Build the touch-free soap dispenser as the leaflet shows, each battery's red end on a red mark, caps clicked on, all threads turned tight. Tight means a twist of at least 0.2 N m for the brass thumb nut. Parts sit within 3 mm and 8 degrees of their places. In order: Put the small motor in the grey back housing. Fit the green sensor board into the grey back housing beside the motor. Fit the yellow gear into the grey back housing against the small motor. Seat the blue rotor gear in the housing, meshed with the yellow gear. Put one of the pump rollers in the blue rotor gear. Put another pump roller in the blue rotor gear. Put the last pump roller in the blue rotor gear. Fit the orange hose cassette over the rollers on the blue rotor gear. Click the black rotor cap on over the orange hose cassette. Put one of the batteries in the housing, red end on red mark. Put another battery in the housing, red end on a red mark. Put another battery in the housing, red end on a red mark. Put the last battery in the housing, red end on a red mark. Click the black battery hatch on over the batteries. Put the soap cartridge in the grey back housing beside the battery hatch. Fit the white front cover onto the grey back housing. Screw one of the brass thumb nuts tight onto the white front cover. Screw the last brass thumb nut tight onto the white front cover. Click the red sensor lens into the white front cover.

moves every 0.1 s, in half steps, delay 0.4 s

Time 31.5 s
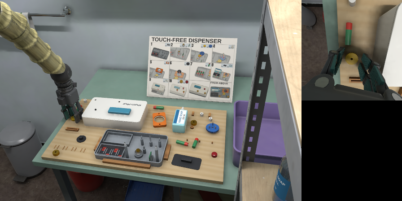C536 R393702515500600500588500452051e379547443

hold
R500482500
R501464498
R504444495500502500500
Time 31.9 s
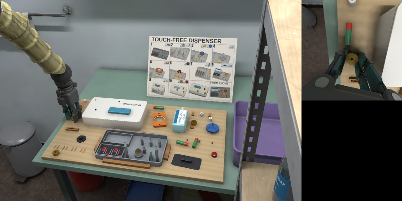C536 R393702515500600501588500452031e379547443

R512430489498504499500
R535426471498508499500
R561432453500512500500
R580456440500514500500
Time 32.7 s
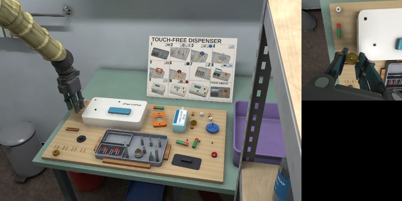C536 R405680505500600501583500445031e384532428

R594502427500520500500
R595504430501520498500
R595504430499518498500
R593502431498518499500
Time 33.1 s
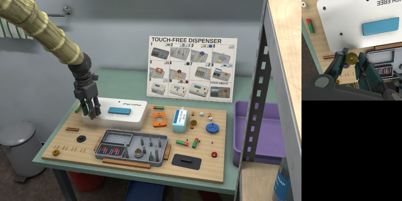C536 R426680490500600500575500434031e396528421

R593504429498518499500
R595504430501516498500
R592506433501516498500
R582510438498512499500
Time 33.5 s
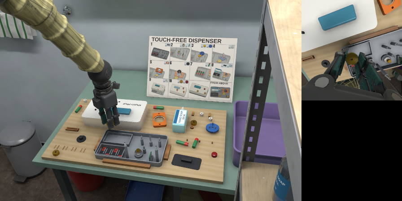C536 R448681474500600500564500424031e409526414

R569516447498508499500
R548524464499506498500
R527526479501504498500
R510522493
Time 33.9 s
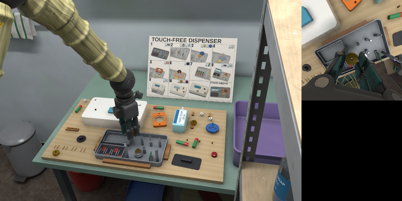C536 R468683459500600501555501417031e422527406

R502514499
R500508500
R498504499
R498502499
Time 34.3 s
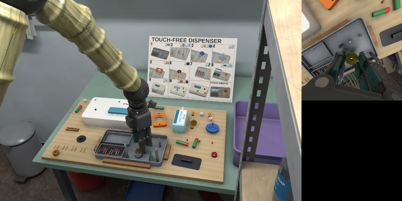C536 R475688453500600501553500415031e428530406

hold
hold
hold
hold
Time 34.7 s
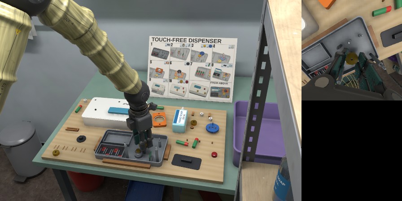C536 R475690453501600500553500415031e429530407

R499504502498502499500
R499508502
R499510502
R500508500
R498512499
R498514499
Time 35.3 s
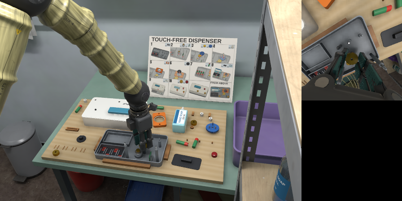C536 R475691454501600500552499415031e429531408

R500512500
R500506500
R500502500
hold
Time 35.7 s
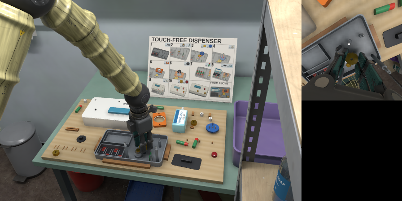C536 R475694454501600500552499415031e430533410

hold
hold
R498500499500500500510
R498500499500500500507
R500500500
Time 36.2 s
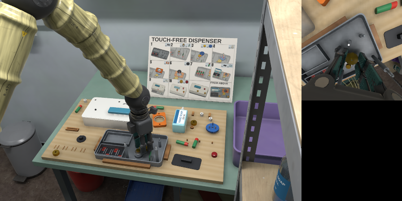C536 R475694454501600500552499415031e430534410

hold
hold
hold
hold
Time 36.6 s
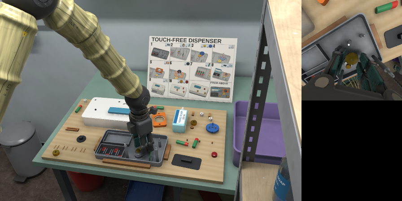C536 R475695454501600500552499415038e430534410

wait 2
R498482499
R500466500500500500503
R504452501500502500500
R513448506500508500514
R546458520500520500500
R579472531500530500512
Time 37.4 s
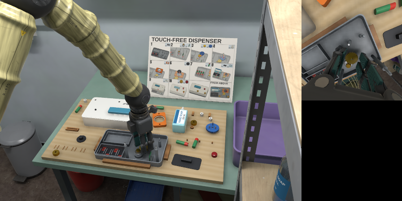C536 R476691454501600500552499415040e429531408

R599488539500540500500
R606496543500548500500
R606500543500554500500
R606502543500558500500
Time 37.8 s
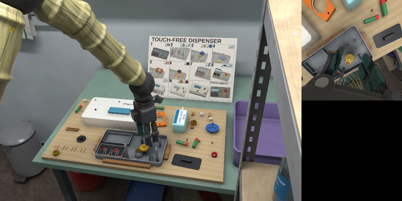C536 R485682458501600500539500408063e428530408

R607502541502558499500
R607504541502558499500
R607504541501554498500
R604506542501550498500
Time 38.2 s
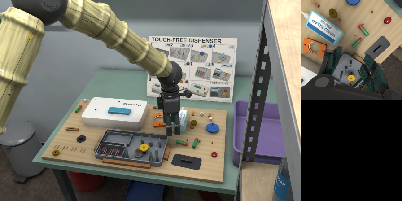C536 R509681467500600499500499400064e434543419

R593512537501540498500
R579518529501530498500
R553524519502520499500
R528528510503512497500
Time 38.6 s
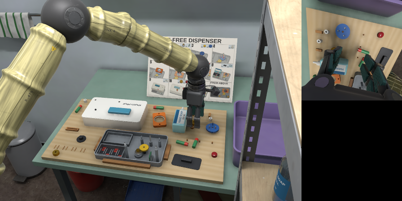C536 R533682477500600499459499409064e443560429

R511524505
R499516502
R496506501
R496500499500500500500
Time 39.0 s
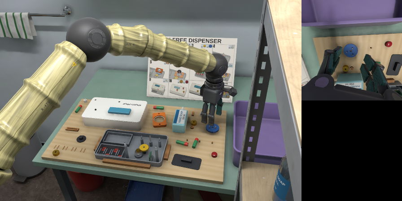C536 R546688481500600500444500417064e450574432

hold
hold
R500502500
hold
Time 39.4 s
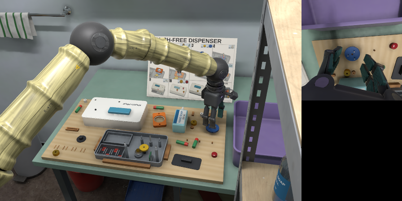C536 R546690482501600500444500417064e451576433

hold
hold
hold
hold
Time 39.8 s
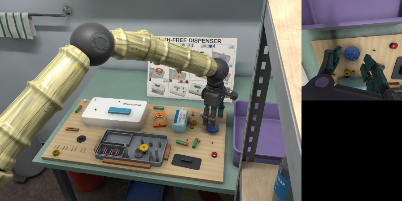C536 R546691482500600500444500417064e451576433

hold
hold
hold
hold
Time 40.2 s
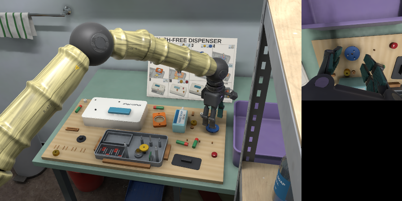C536 R546690482500600500444500417064e451576433

R499512498
R499526498501500498500
R499534498
R499532498
R499522498
R498514499
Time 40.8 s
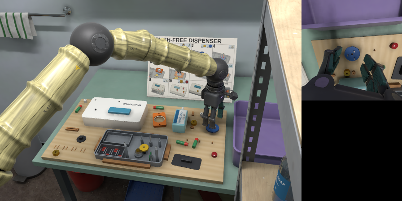C536 R546692481501600500444500417064e451577433

R498508499
hold
hold
R498498499498502499476
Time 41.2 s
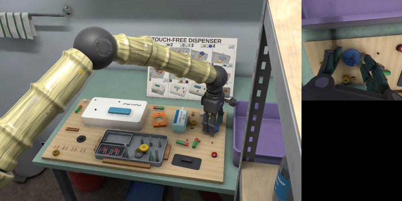C536 R546699481501600500444501417064e453580434

hold
R498498501500500500500
hold
hold
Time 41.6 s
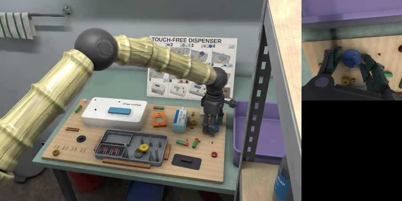C536 R546700481501600500443501418064e452581434

hold
hold
hold
R497478497
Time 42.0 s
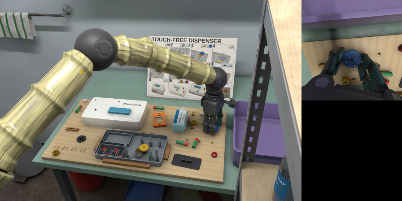C536 R546700481501600499443500418050e452581434

R487460494
R454450487
R421450479
R394454472
R378462467
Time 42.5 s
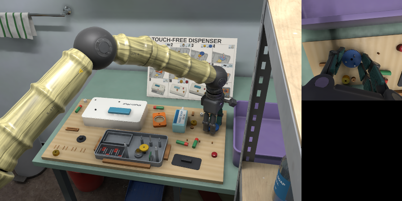C536 R545696481501600500443500418050e451578434

R375466466
R377470465
R381474466
R387480465499500504500
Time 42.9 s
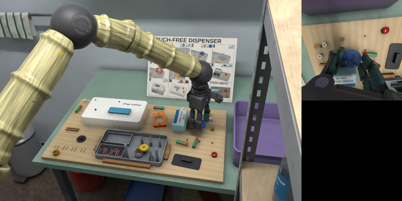C536 R525687475502600500443501418050e435557431

R397488466
R404492472
R424502480
R452516486
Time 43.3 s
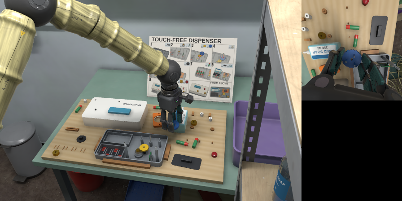C536 R499681468502600500443501418050e418541427

R479524494
R494518498
R498508499
R498502499
